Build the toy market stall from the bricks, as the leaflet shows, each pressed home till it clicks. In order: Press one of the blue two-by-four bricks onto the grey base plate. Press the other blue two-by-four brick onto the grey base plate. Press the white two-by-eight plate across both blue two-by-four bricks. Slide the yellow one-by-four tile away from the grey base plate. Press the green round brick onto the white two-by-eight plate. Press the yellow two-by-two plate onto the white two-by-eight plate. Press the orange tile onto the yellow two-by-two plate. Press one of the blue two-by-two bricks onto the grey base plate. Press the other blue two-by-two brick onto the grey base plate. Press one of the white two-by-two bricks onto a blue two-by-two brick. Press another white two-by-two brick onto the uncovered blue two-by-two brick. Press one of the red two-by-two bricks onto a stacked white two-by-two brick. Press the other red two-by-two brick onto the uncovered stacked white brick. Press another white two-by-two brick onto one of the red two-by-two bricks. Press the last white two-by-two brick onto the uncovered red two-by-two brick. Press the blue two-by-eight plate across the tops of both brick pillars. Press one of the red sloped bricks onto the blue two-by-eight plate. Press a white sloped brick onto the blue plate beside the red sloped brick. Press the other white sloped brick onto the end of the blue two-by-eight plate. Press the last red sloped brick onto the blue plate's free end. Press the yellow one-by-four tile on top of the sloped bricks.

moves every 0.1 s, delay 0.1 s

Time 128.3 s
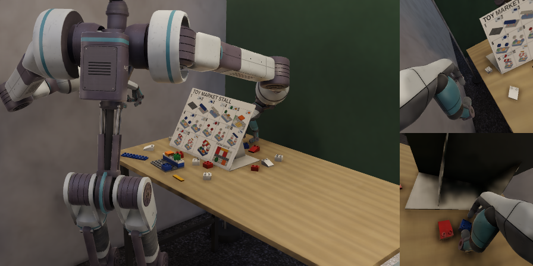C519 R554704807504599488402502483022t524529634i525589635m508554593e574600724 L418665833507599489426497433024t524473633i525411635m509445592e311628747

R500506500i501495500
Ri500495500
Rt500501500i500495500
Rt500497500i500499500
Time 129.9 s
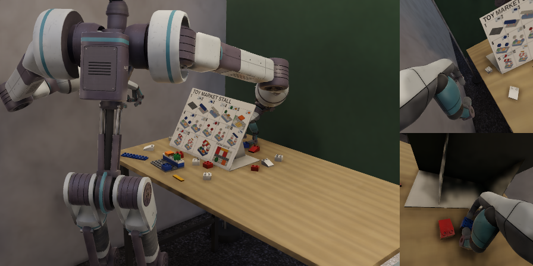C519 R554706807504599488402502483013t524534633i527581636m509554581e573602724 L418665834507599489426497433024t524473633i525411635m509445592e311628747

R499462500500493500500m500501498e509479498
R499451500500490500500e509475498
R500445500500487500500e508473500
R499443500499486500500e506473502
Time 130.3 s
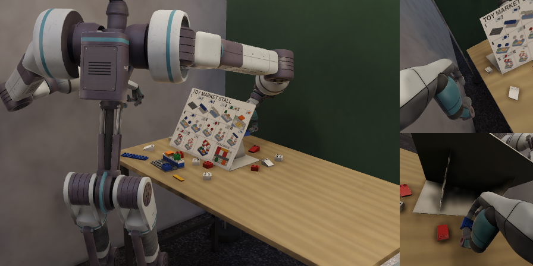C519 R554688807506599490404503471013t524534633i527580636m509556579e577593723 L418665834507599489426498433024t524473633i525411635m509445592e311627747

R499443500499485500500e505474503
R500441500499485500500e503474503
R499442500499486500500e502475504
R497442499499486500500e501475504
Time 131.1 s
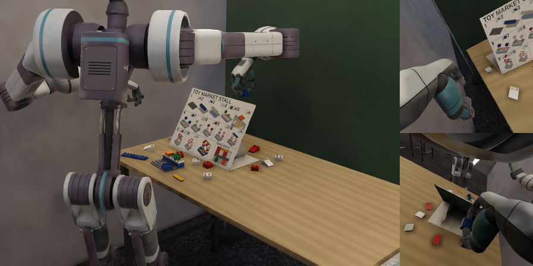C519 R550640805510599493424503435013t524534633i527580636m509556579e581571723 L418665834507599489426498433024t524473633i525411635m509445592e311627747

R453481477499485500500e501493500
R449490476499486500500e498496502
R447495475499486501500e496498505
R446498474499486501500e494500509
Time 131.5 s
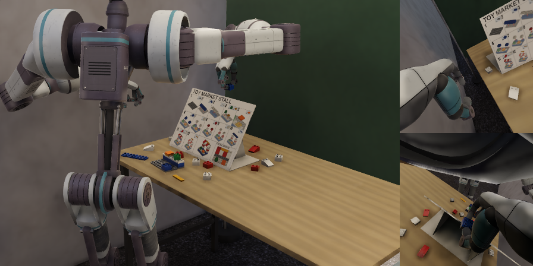C519 R530632795512599495440504420013t524534633i527580636m509556579e582567722 L418665834507599489426498433024t524473633i525411635m509445592e311628747

R447499474499486501500e492501512
R447497474499486501500e489500514
R447497474499486501500e486500517
R446498474499486500500e483501520
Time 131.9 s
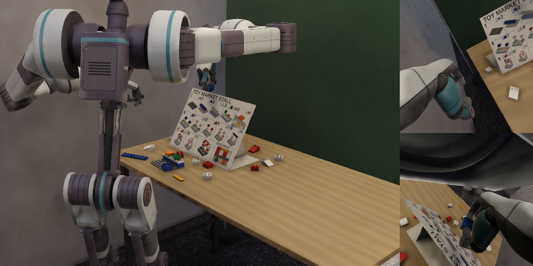C519 R508631784513599498458504409013t524534633i527580636m509556579e579567727 L418665834507599489426498433024t524473633i525411635m509445592e311628747

R447499474499486500500e481502523
R447498474499486501500e478501524
R447498474499486501500e475501526
R447497474499486501500e471500528
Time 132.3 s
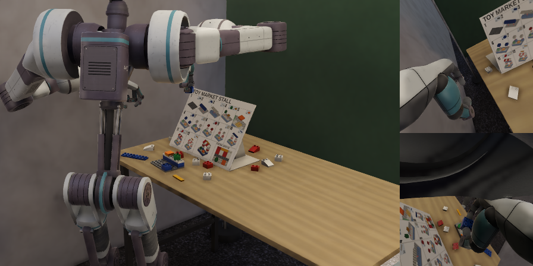C519 R486630773513599500477503403013t524534633i527580636m509556579e571567736 L418665834506599489426497433024t524473633i525411635m509445592e311628747

R447499474499486501500e468502529
R448502474499486501500e465503530
R450507475499486501500e462506529
R456522478499486500500e462515526
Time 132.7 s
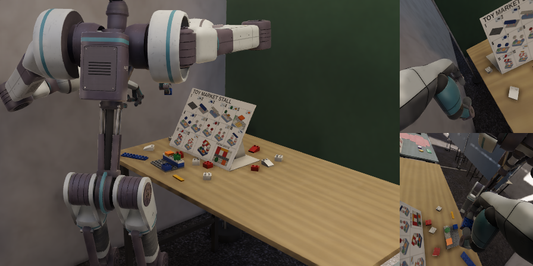C519 R464630762513599503498503400013t524534633i527580636m509556579e558567748 L418665834506599489426497433024t524473633i525411635m509445592e311628747

R464535483500486501500e464521522
R478548489500486501500e473528515
R490554494500486501500e480530509
R498556498500486501500e484529504
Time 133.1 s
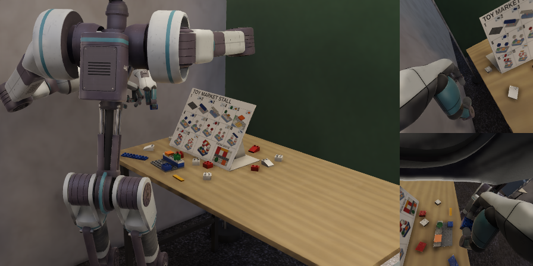C519 R451644756512599504516502401013t524534633i527580636m509556579e543575758 L418666833506599489426497433024t524473633i525411635m509445592e311628747

R500557499500486500500e486529502
R500557499500486500500e485528502
R500557499501486500500e485527501
R500557500501486500500e485526500
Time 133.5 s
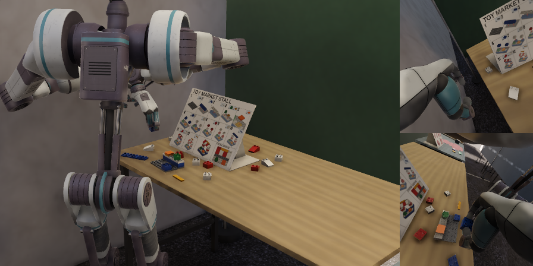C519 R451671756511599506539502408013t524534633i527580636m509556579e536588759 L418665834506599489426497433024t524473633i525411635m509445592e311628747

R501556500501486500500e485525500
R501551499501488501500e486523500
R501544499501491501500e489520499
R500530500501494500500
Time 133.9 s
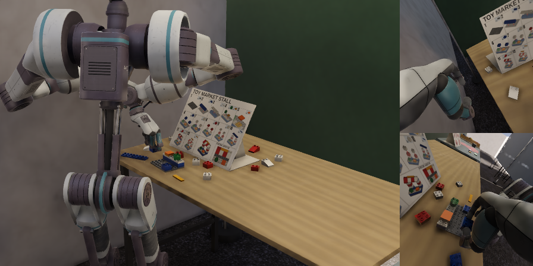C519 R451692756509599508554502416013t524534633i527580636m509556579e529599759 L418665834506599489426497433024t524473633i525411635m509445592e311628747

R500518500
R500509500500499500500t502511497i501487494
hold
hold
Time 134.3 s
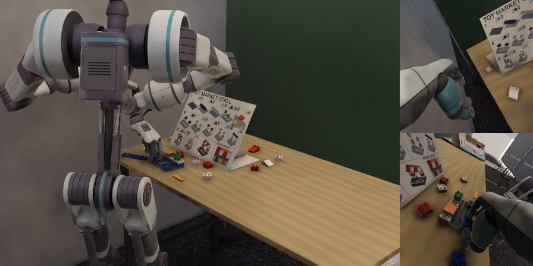C519 R451701756509599509559502419013t525534633i526580636m509556579e526603759 L418665834507599489426498433024t524473633i525411635m509445592e311628747

hold
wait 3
R501502500
R502505500499499499500
R502506500
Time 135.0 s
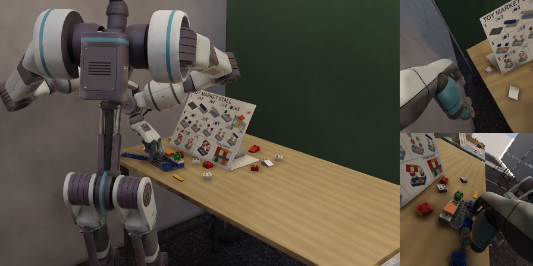C519 R451701756509599509559502419013t525534633i526580635m509556579e527603759 L418665834507599489426498433024t524473633i525411635m509445592e311628747

R500506500
R500505500
R500505499
R500505500
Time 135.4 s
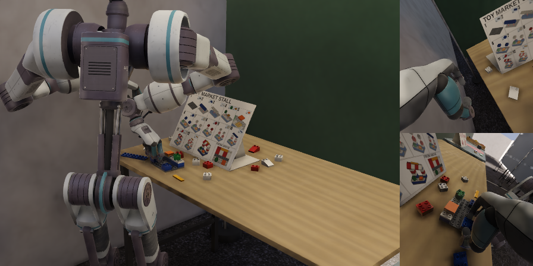C519 R451704756509599508559501420013t525534633i526580635m509556579e526605759 L418665834507599489426497433024t524473633i525411635m509445592e311628747

R500506500
R500508500
R500509500
R500507500
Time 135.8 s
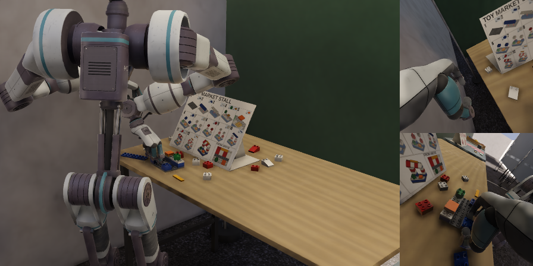C519 R451705756510599508559501420014t526534633i526580635m509556579e525606758 L418665833507599489426498433024t524473633i525411635m509445592e311628747

hold
hold
R500502500t500508498i502491497
R500498500t500503499i501497499
R500498500t500499500i500501500
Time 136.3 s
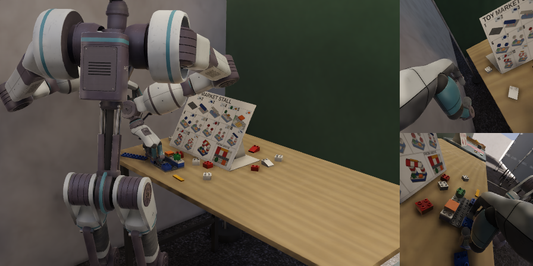C519 R451705756509599508560501420014t526534633i526580635m509556579e525606758 L418665833507599489426497433024t524473633i525411635m509445592e311628747

hold
R500499500t500499500
R500498500
R500494500t500498500i500501500
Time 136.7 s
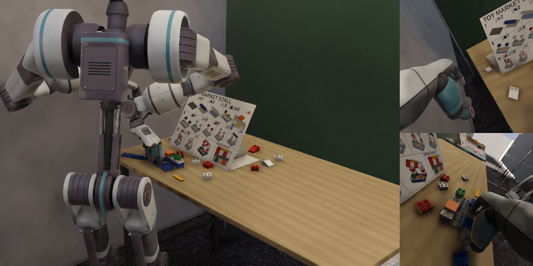C519 R451705756509599508559501420016t526532633i526582635m509556579e525606758 L418665834507599489426498433024t524473633i525411635m509445592e311628747

R500489500500501500500t500494499i499506499m500499502
R502480500500505500500t499493500i499508500m500499507
R505473500500509500500t499497500i499505500m500498509e515485499
R516469501500513500500t499501500m500499509e527481494
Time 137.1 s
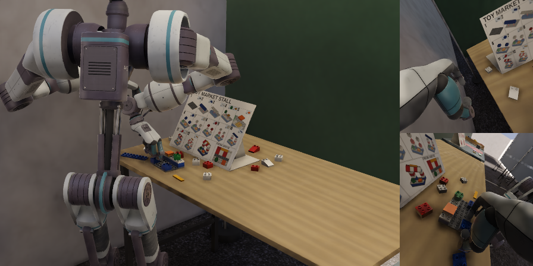C519 R451700756510599508557501418024t526527633i525587634m509555581e527603758 L418665834507599489426498433024t524473633i525411635m509445592e311628747

R528470501500516500500t499502500m500500507e538481487
R539480500500517501500e547486480
R545490500500517501500m500501503e549490474
R548499500500518500500e548494471
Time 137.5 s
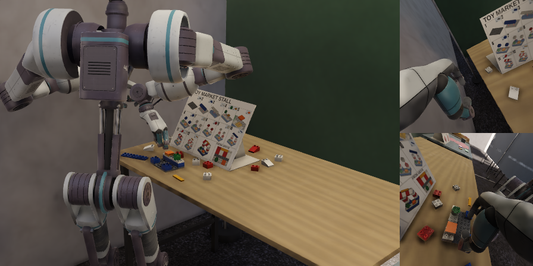C519 R462688756511599507538502408023t525528633i525589635m509554591e542596754 L418665834507599489426498433024t524473633i525411635m509445592e311628747

R548502501500518500500e544494469
R547508500499517500500e541497467
R545509500500517500500e536497468
R537514500500515500500
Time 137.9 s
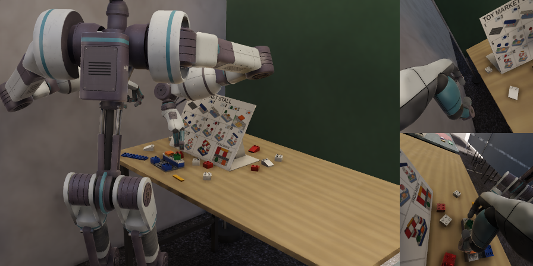C519 R480689756512599504516502401023t524528633i525589635m509554593e561594740 L418665833507599489426497433024t524473633i525411635m509445592e311628747

R527518500500512500500
R515516501
R505512500500502499500
R500506500
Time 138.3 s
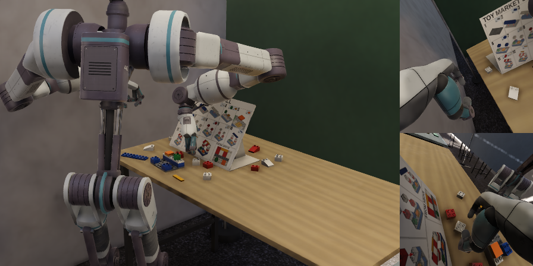C519 R494695756512599502496502400023t524528633i525589635m509554593e570595731 L418665833507599489426498433024t524473633i525411635m509445592e311628747

hold
hold
hold
hold
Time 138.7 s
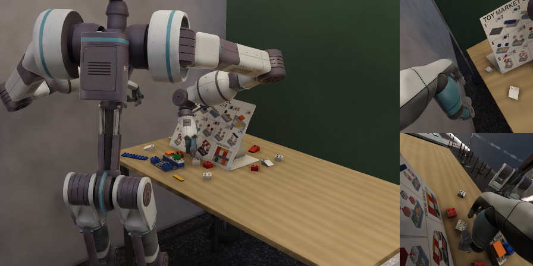C519 R494697756513599502496502400023t524528633i525589635m509554593e569596731 L418665834507599489426498433024t524473633i525411635m509445592e311628747

hold
R501504499
R503509498
R505516497
